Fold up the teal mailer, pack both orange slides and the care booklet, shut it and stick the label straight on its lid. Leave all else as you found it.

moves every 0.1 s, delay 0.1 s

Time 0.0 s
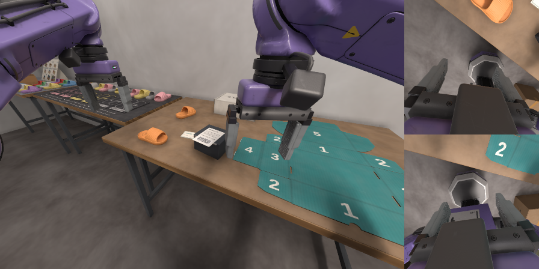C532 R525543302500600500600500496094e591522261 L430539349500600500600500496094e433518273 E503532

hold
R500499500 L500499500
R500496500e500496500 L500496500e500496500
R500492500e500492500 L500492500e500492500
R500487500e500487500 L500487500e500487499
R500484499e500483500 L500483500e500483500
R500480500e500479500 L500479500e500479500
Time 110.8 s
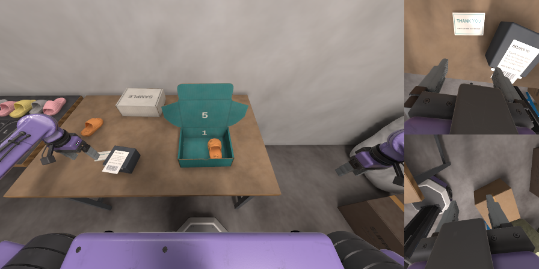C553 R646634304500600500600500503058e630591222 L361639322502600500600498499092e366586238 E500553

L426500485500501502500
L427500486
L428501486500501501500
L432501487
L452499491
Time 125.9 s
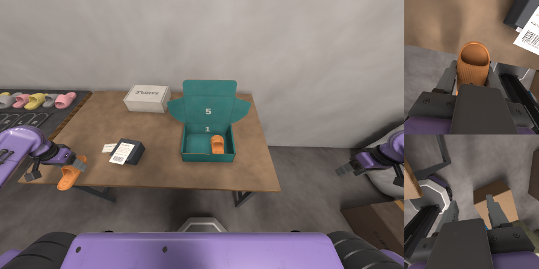C552 R646634304500600500600500503058e630591223 L364639310500600500600500499055e368593227 E500553

hold
hold
R500500498
L500499498
hold
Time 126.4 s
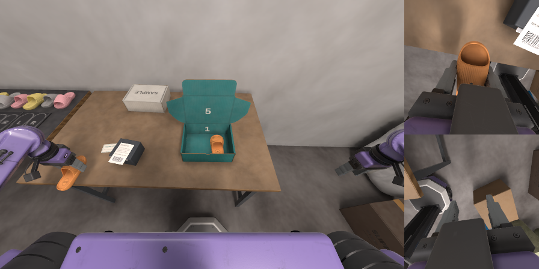C553 R646634304500600500600500503058e630591222 L364639309500600500600500499055e368593226 E500553

hold
hold
hold
L521504511 B500500500
L543508522
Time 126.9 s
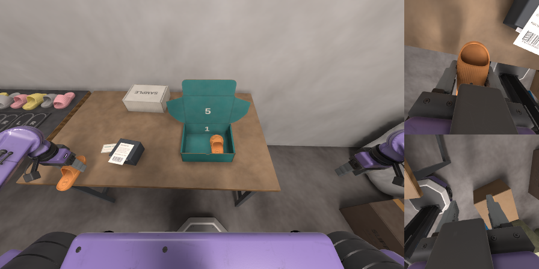C553 R646634304500600500600500503058e630591222 L364639309500600500600500499055e369593226 E500553

L560507529
L565502529
L567498527
L567497526
L567498526
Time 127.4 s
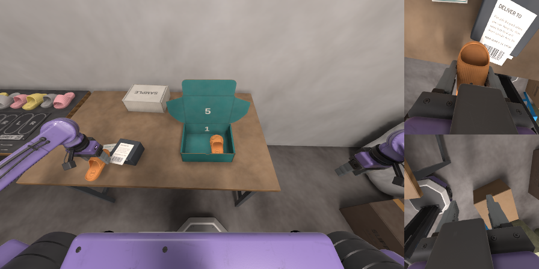C553 R646634304500600500600500503058e630591222 L391641322499600500600501499055e365575245 E500553

L567498526
L568498527
L568497527
L568497527
L568497527e541479554
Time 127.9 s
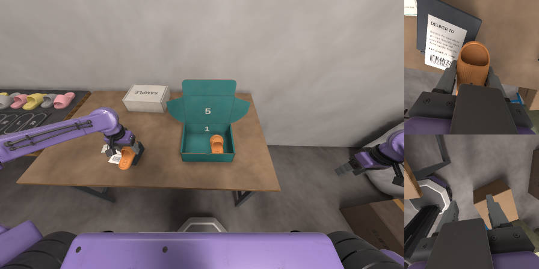C553 R646634304500600500600500503058e630591222 L421640334499600500600501499055e377554273 E500553

L568498527e545486551
L568498527e547491547
L568498527e551494543
L568497527e553498539
L568497527e555502535
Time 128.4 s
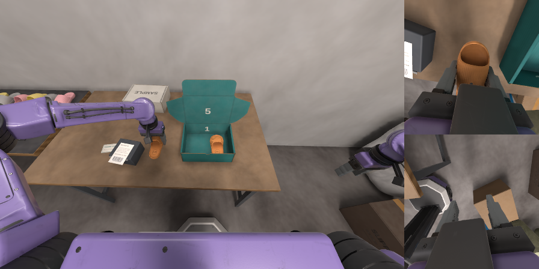C553 R646634304500600500600500503058e630591222 L451639346499600500600501499055e400549294 E500553

L568497527e557505531
L568498527e559509527
L567500526e560513523
L560509524e556520519
L550522520
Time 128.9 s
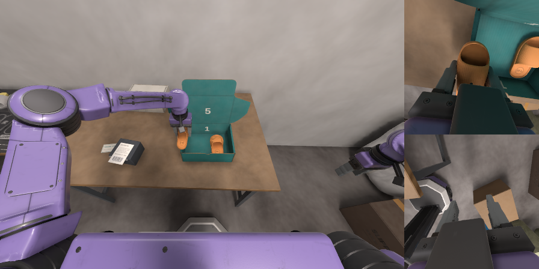C553 R646634304500600500600500503058e630591222 L478638357499600499600501499055e421552305 E500553

L532538512
L515548506
L503554502e512532505
L500552501e508535504
L500542500e507527502
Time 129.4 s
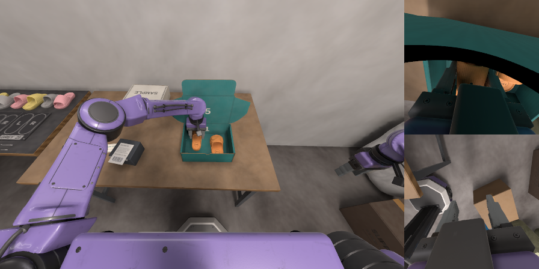C553 R646635304500600500600500503058e630591222 L492655362500600500600500499055e437565309 E500553

L500528500e504519501
L499514500e503509501
hold
hold
L500500500500500500531
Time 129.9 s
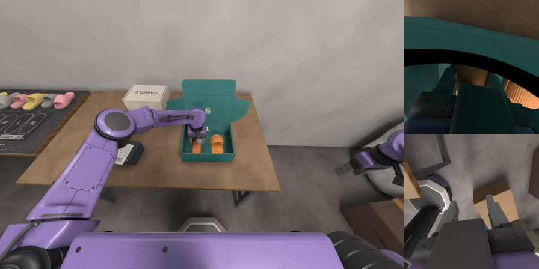C553 R646634304500600500600500503058e630591222 L492667362500600500600500499055e439573310 E500553

hold
hold
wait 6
L499500500
hold
hold
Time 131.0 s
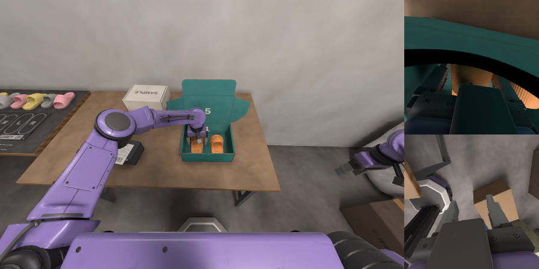C553 R646634304500600500600500503058e630591222 L492667362500600500600500499086e439573310 E500553

hold
L500475497
L499450494
L497431493e481455495
L490433492e477458492
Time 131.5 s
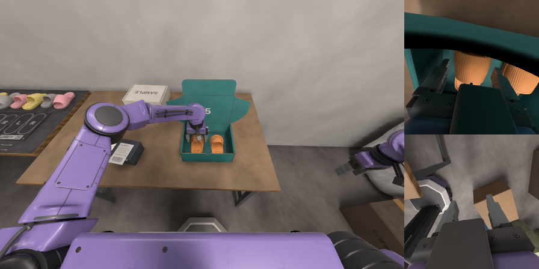C553 R646634304500600499600500503058e630591222 L492657361500600501600500499086e437567309 E500553

L472449493499499500500e467467490
L451469494499498500500e455475487
L435488495499498500500e447486485
L429497496499498500500e447493483
L428501496499498500500e448498480
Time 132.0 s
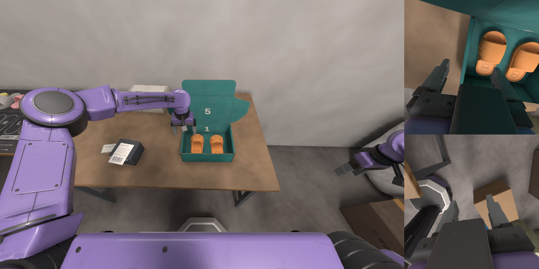C553 R646635304500600500600500503058e630591222 L471640358500600500600500501086e416553303 E500553

L428502497499498500500e451500478
L428502496499498500500e454501476
L428502496500498501503e457504475
L429503496500498501500e460507474
L429503496500498501500
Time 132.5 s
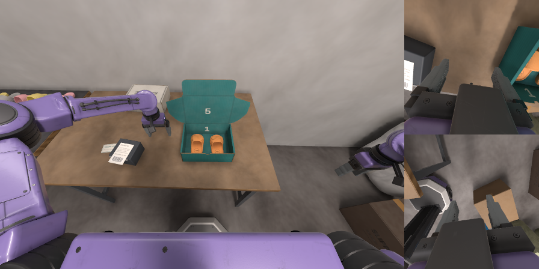C553 R646635304500600500600500503058e630591222 L442641357500600500600500504089e398553295 E500553

L429503497500497500500
L429502497
L429502497500498500500e474511475
L429502497499498501500e477513476
L430503496499497501500e481514480
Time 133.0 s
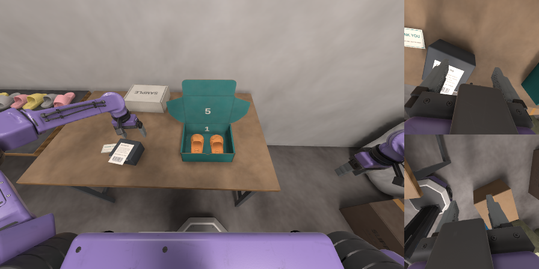C553 R646634304500600500600500503058e630591222 L409642355501600500600499507089e383557282 E500553

L430503496500498501503e484511481
L430503496500498501500e487511484
L430505497500498500500
L434516497500497500500
L442526497
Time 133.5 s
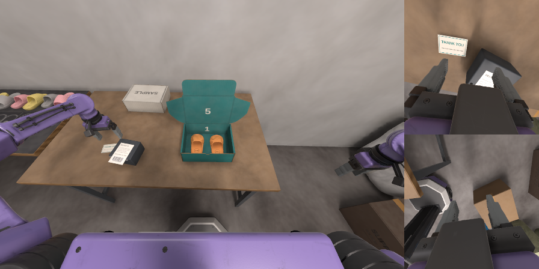C553 R646635304500600500600500503058e630591222 L377644354501600500599499511092e376563274 E500553

L462523498
L483512500
hold
hold
hold
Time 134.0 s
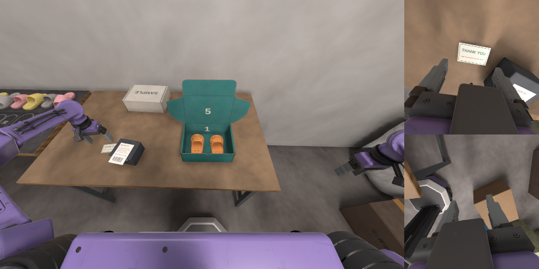C553 R646635304500600500600500503058e630591222 L365650353501600500599499512092e376567275 E500553

hold
hold
L502516501
L504532502
L503543501
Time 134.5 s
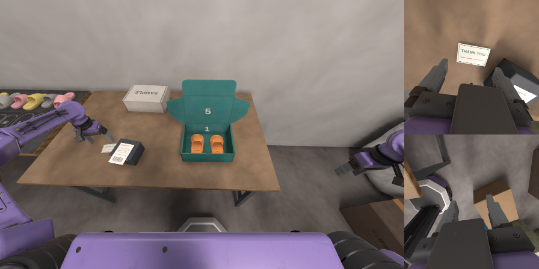C553 R646635304500600500600500503058e630591223 L365653353500600500599500512092e376567276 E500553

L501541501500499501500e507517512
L500532500e505515508
L500522500
L500511500
hold
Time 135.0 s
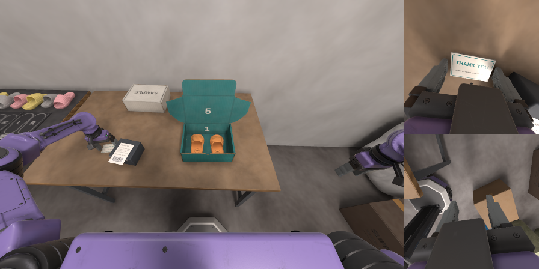C553 R646634304500600500600500503058e630591222 L366668353500600500599500513092e379573281 E500553

L500501500
hold
L500500500500500500488
hold
hold
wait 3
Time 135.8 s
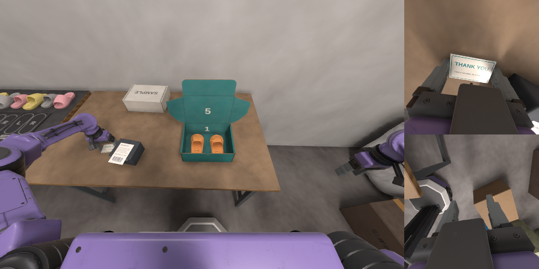C553 R646634304500600500600500503058e630591222 L366669354500600500599500513084e380574281 E500553

L500492500
L500478500
L500465500
L500459499500500500497
L500466499
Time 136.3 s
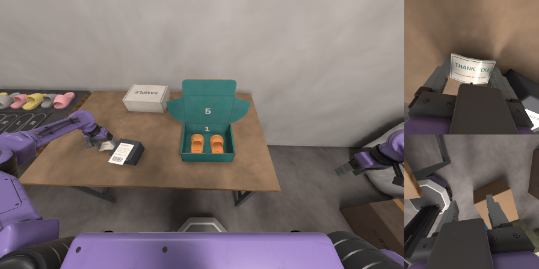C553 R646634304500600500600500503058e630591222 L366663354500600500599500513083e378571279 E500553

L500481500
L500494500
hold
hold
hold
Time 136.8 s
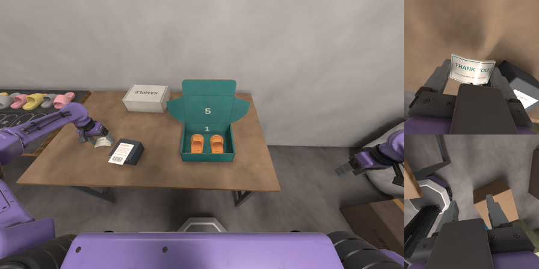C553 R646634304500600500600500503058e630591222 L366654353500600500599500513082e377567276 E500553

hold
hold
R489499506 L511480505500501500500e499495497
R478498512 L525462509500502500500
R470497516 L546461510
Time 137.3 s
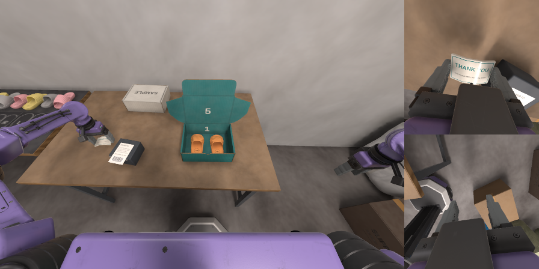C553 R644634305500600500600500503058e630591222 L368650354500600500599500513082e377567276 E500553

R470497517 L561478507500502500500
R470497517500501500500 L571493504
R469497518 L573498504500502499500e512490514
R469496517 L572498503500502499500e515492518
R469496517 L572498503500503499500e518492520
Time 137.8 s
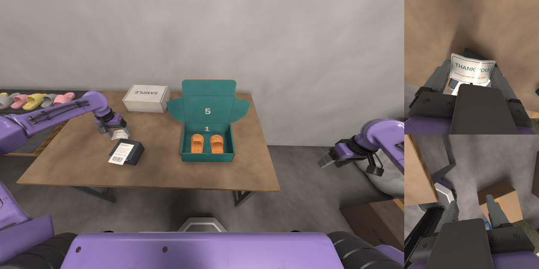C553 R630633313500600499600500502058e632586228 L396642357499600500600501510082e380559279 E500553

R469496517 L573498503e523490523
R469497517 L574498503500502500500e527490525
R470497517 L573498503499502500500e531491526
R470496517 L573498503500502499500e534492527
R469496517501501500500 L572498503500502499500e537493526
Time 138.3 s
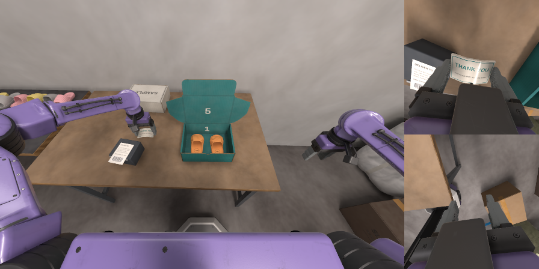C553 R616631320500600499600500502058e633579238 L429641359499600500600501507082e391555289 E500553

R469496517 L572498503500502499500e540495525
R469497517 L573497503500502499500e544496524
R469497517500500501500 L573498503e546499522
R469497517 L573497503500502500500e549501520
R470496517500501501500 L572498503500502500500e551505518
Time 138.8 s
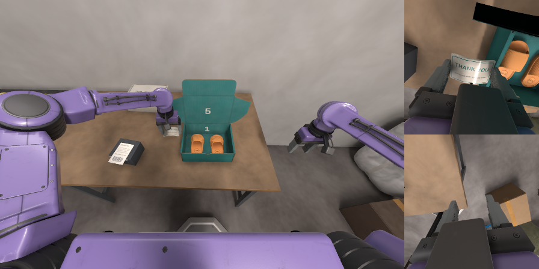C553 R602630328500600500600500501058e633572249 L463640360500600500600500504082e410553301 E500553

R470496517 L572498503e553507515
R469496517 L572498503501502499500e555509512
R469497517 L571500503e557513509
R469497517 L567505503501502499500e556517505
R469496516 L549521502e545525504
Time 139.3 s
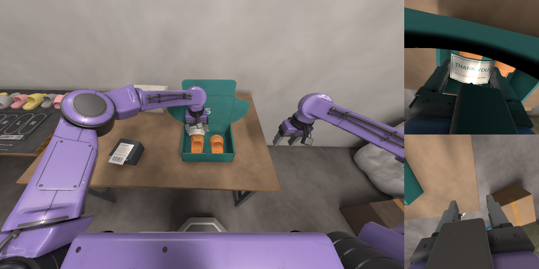C553 R588628336500600499600500500058e629564262 L495640362500600500600500501082e435556308 E500553

R469496517500501500500 L528537502500501500500
R469496517 L509538502
R469496516 L500529502
R479497511501500500500 L498515501
L499506500501500499512
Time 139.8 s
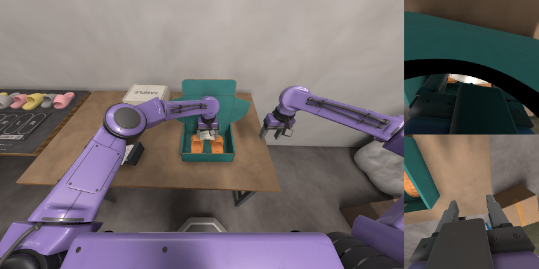C553 R574627343500600499600500500058e622558274 L506653362500600499600500500082e449567309 E500553

R499500500
hold
hold
hold
L499500500
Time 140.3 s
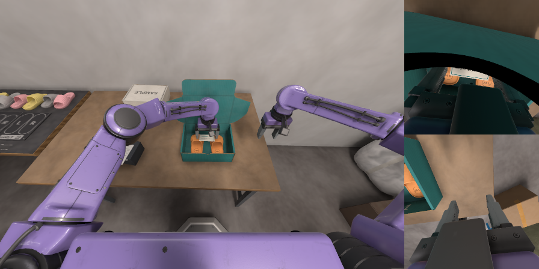C553 R573627344500600500600500499058e620557276 L506654362500600500600500500094e449568309 E500553

hold
hold
hold
R494488506500489501500 L500476493498495498500
R487476512501478501500 L500454485495489496500e481470498
R482467516502471502500 L495441475491478491500e464460496
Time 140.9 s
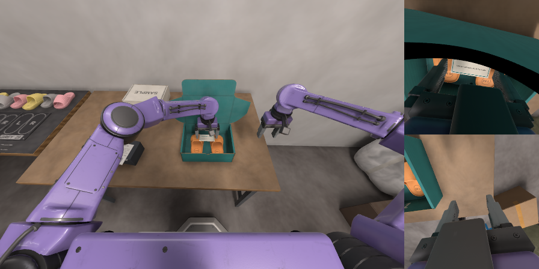C553 R572625345499600500600501507058e620557276 L506649361502600499600499503094e448566309 E500553

R480466516502470502497 L485447469487470488486e451464493
R481467516502469502497 L466456478485467486500e439472490
R481468517502469502500 L449464491485468487471e433482486
R481468517502469502500 L437469503486470487500e432490482
R481469518502469502500 L433471507487471488497e435495478
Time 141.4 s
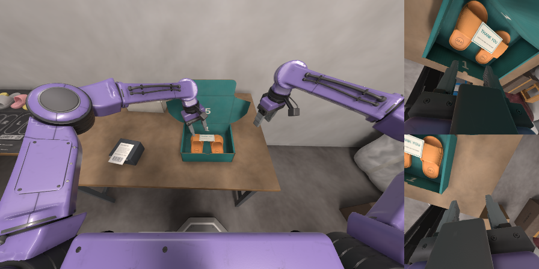C553 R564610353496600502585503552055e614553282 L493628353523596486587486548052e426551305 E500553

R483473519502469502500 L432472508487471488500e440499475
R485477522502469502496 L432471508487471488500e446501473
R488483526502470502500 L433471509487471488500e451503471
R489488530503470502500 L434472512487471488500e459505473
R491495533503470502500 L442475525486469487500e474509484
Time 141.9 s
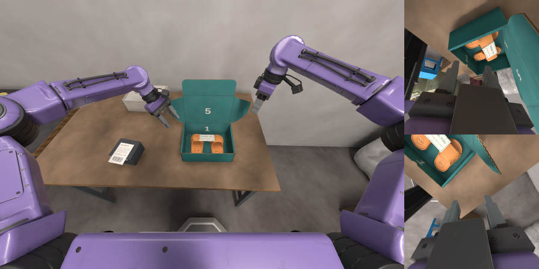C553 R556598364491600502546503589051e604551292 L460614358551585486549485586050e395551292 E500553

R493500537503469502500 L455481541485467486500
R495503539502469502500 L477490559485467486500
R496505539502471502500 L496498566487470488500
R497504527502480501500 L506502549492480492500
L506502525
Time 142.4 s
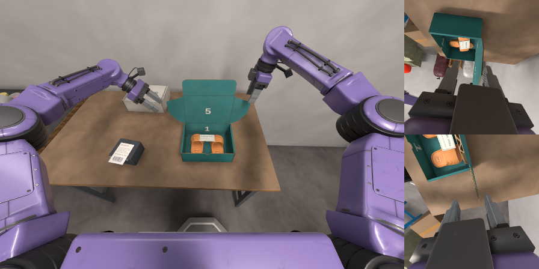C553 R553599380488599499503501600051e589556302 L449609380570571498503500600050e402558298 E500553

hold
hold
hold
R499511500 L509509500
R498522501501500500500e508512499 L517519501501500500500
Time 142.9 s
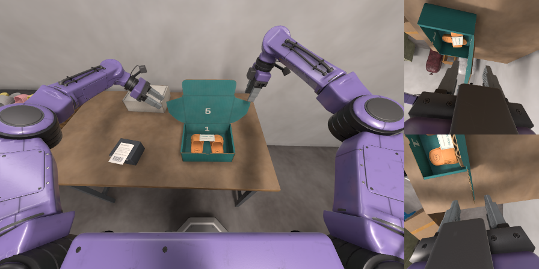C553 R553599381488599500501500600051e589556303 L450609382571571500501500600050e403559300 E500553

R497530499 L524525499
R497529499502500500491 L524524499502500501493
R497526499 L521521498
R497521499 L517516499501500500500
R498513500 L509510500
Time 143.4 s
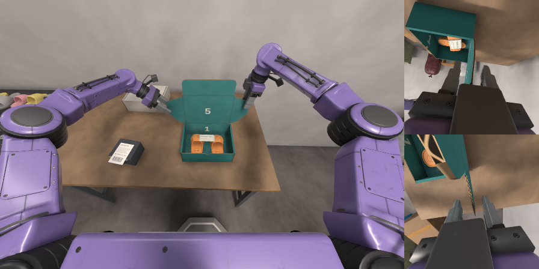C553 R552611381488599502501498600042e592561302 L459619381570571501501498600043e404561301 E500553

R499506500
L501501500
R500500499500500500493 L500499499500500500492
hold
L500500500
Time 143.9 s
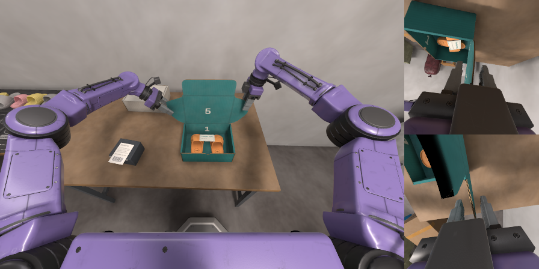C553 R551613380488599502501498600035e592562303 L461621381571571501501498600035e405562301 E500553

hold
R500500500500500500485 L500500500500500500485
hold
R500499500500500500480 L500499500500500500480
hold
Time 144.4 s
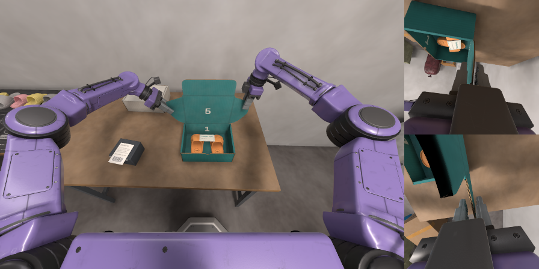C553 R551613380488599502501498600008e592562302 L461621381571571501501498600008e405562301 E500553

L500500500
hold
R500500499500501500500 L500500499500499500500e496502498
R500500498499505500500 L500500498499495500500
R499499497498510501500 L501500497498490500500
R499499494498516501500 L501500494498484500500
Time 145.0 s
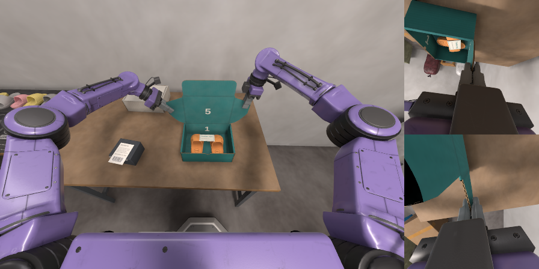C553 R551613380488599502503498600007e592562302 L461621381570571502499499600006e404562301 E500553

R498499491499519501500 L501500491499481500500
R497500488501521501500e516496491 L502500488501479500500
R496500487502522500500e516496490 L503500487502478500500
R496500487502523500500 L504500487503478500500
R495500487502523501500 L505500487503478500500
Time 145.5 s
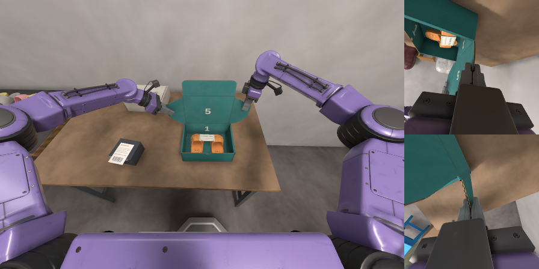C553 R551613376489599506534498594007e598560299 L462621377567571524467499594006e393552290 E500553

R494501487502522501500 L507501488503478499500
R493501487502522501500 L507501488503478499500
R493501487502522501500 L508501489503479499500
R492501488502522501500e507495493 L508501489502479499500
R492501489503522501500 L509502490502479499500
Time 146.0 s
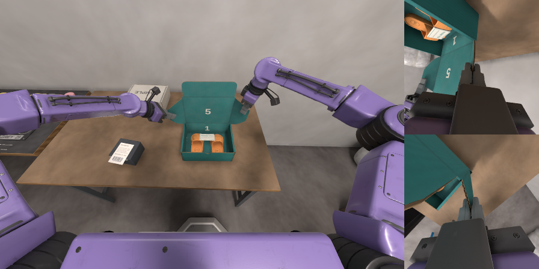C553 R548614371490599513562496578007e602556295 L464622372556568547439496579006e394541285 E500553

R491502489503521502500 L509502490502478499500
R490502490503521502500 L510502491502478499500
R490502491503521502500 L510502492502478499500
R489502492503522503500 L510502493502479499500e560474502
R489502492503522503500 L510502494502479498500e562479501
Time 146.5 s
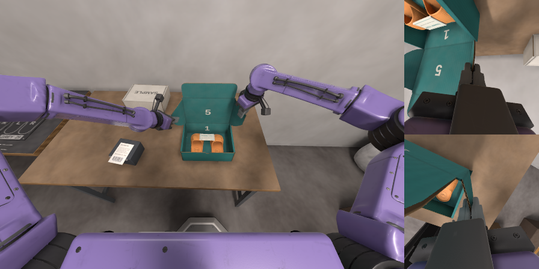C553 R544615365495598521587494549007e604552292 L468622367536564568414495551006e418523285 E500553

R488502493503522503500e497494500 L511503495502478498500e562485500
R489502493503521503500e496495501 L512503495503478498500e561491498
R489502494504521503500e496494500 L512503495504478498500e559496497
R489503493505521503500 L512503495505479497500e549501499
R489504492506520504500 L512504494506480496500e537507503
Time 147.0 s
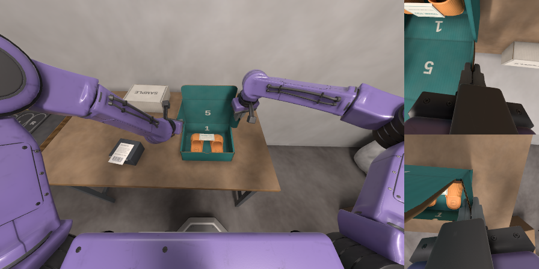C553 R540616362498596526598497520007e602550292 L472623364515560579402497522006e439519285 E500553

R489505492508519504500 L511506494507481496500e526511508
R490508490510516504500 L509508492510484496500e519516512
R493509489512513503500 L507509491512487497500e516519515
R496512487514508502500 L504511490514492498500e515523517
R498513486515504501500 L502512490515496499500e516525518
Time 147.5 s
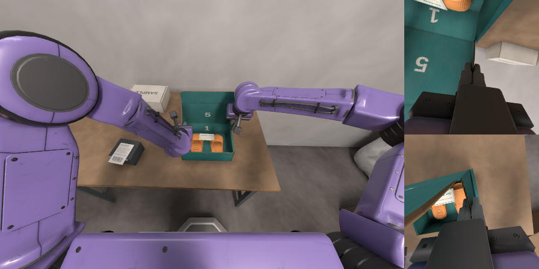C553 R535618358502592539600502492007e602546291 L476626361495548588400502493006e452524288 E500553

R499515486516501501500 L501513490516499499500e518528517
R500516486516499500500 L500514491516501500500e521530516
R501517487516498499500 L499514492516502501500e523533514
R502517488514497498500 L498514493515503502500e523533511
R501512492509497499500 L498510495510503502500e515524507
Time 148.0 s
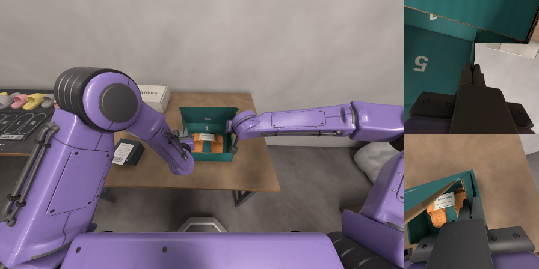C553 R535625353502579562599505491007e605548290 L477632357494525597400505493006e461537296 E500553

L499504498505501501500
R500502499500500500500
R500501500 L500500500
hold
hold
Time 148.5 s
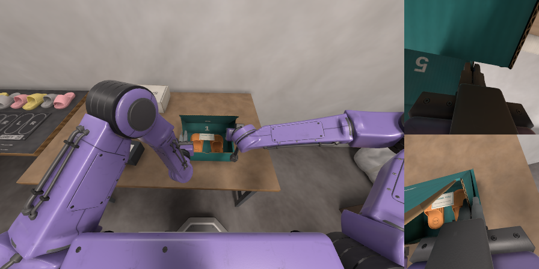C553 R535628351501573568600504493007e606550290 L476634356496516599400504495006e465543298 E500553

R502501500
R503501500
hold
R502498497499501500517 L500500500500500500500
R502482483
R503465470499499500500
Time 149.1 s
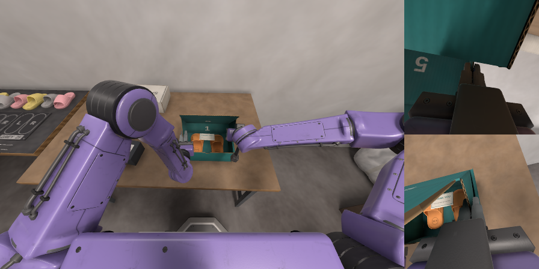C553 R536628350502573568600504494018e607550289 L477634356496516599400504495006e465543298 E500553

R513456472495489497500
R525459483490478494500e542505447
R533462496486471492500e543517446
R533464502486468492511
R524465510486467491500
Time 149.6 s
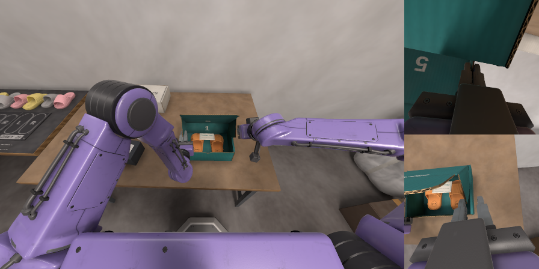C553 R544612341493580560599498514024e621549272 L476634356496516599400504495006e464543298 E500553

R512466517486467491512
R500467527485467491500
R491469534485468491512
R484474535486468491500e461479545
R478479531486468491511e455485547
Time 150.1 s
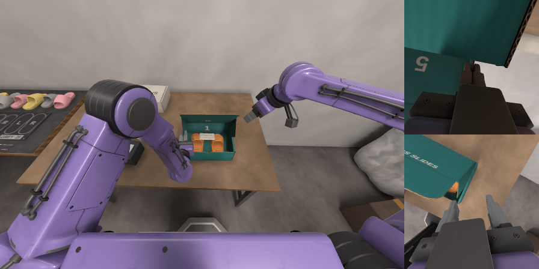C553 R549596350481593533578494562058e618545272 L476634356496516599400504496006e464543298 E500553

R468487522486468492500e450490546
R460494514486468492510e444493544
R453501507487468492500e440498542
R450505504487468491504e435502538
R448507502487468491500e429507534
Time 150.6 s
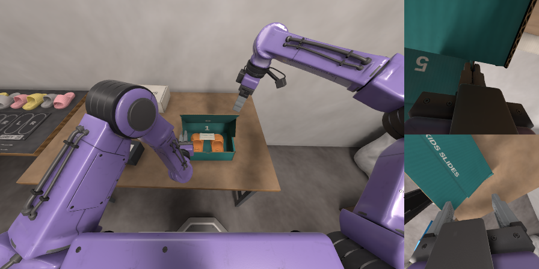C553 R534591359486599502537504593079e595541293 L476634356496516599400504495006e464543297 E500553

R451508502488470492504e427511528
R466511500492480494500e450512517
R484515498496491497503
R498516495
R503517493
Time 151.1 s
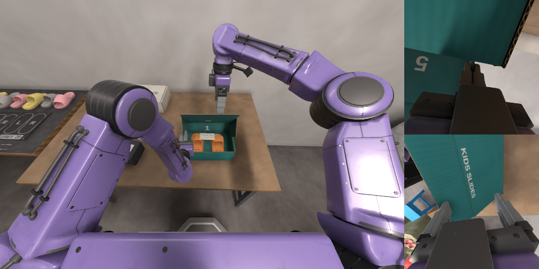C553 R516595359500598482501518598090e570545304 L477634356496516599400504496006e465543297 E500553

R502517490
R500518488
R499520489
R500523491
R500525494502500500500
